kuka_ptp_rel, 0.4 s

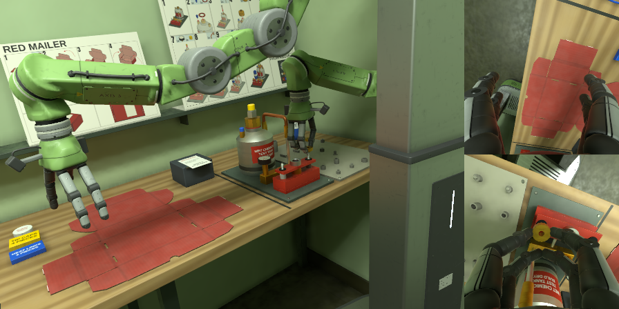R joints -60 -14 31 94 123 144 63, 252 102 111, 0 0 -100, -51 86 0, 22, tips 18 -19 146, 18 19 146, -18 6 142, -18 -6 142. L joints 91 34 25 43 135 127 -112, 73 763 179, 0 0 -100, 92 40 0, 126, tips 18 74 147, 18 -74 147, -18 -74 147, -18 74 147. Torso joints 823. Base. Camera -633 701 458, 88 -35 -31, -41 -91 -12

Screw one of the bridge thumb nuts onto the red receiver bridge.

R: PTP_REL {A1 0.04, A2 0.37, A3 -0.97, A4 0.02, A5 0.92, A6 -1.20, A7 0.88}
R: GRIP(6.7)
L: PTP_REL {A1 0.00, A2 -0.05, A3 0.05, A4 0.04, A5 -0.03, A6 0.05, A7 -0.03}
